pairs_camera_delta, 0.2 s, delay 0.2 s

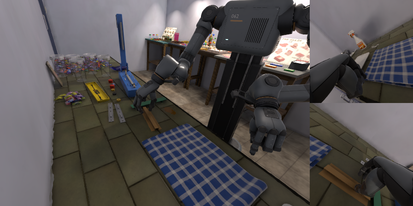R -42 29 653, -4 87 50, -93 15 -33, 26, tips 17 25 124, 25 68 125, 6 68 124, -13 40 67. L 303 144 423, -14 97 19, 29 -14 95, 0, tips 24 -44 81, 24 -47 124, 6 -44 75, -13 -41 67. Base. Camera 395, 4 -86 -50

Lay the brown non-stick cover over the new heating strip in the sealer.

R: position x=+4 y=+3 z=+2 rotation rx=+0.0 ry=+0.0 rz=+0.0 grip=-1 thumb thumb_x=+0 thumb_y=+0 thumb_z=-1 index index_x=+0 index_y=+0 index_z=+0 middle middle_x=+0 middle_y=+0 middle_z=+0 ring ring_x=+0 ring_y=+0 ring_z=-1 | L: position x=+0 y=+0 z=+0 thumb thumb_x=+0 thumb_y=+0 thumb_z=+0 index index_x=+0 index_y=+1 index_z=+0 middle middle_x=+0 middle_y=+0 middle_z=+1 ring ring_x=+0 ring_y=+0 ring_z=+0 | base forward=+0 left=+0 turn_left=+0.0
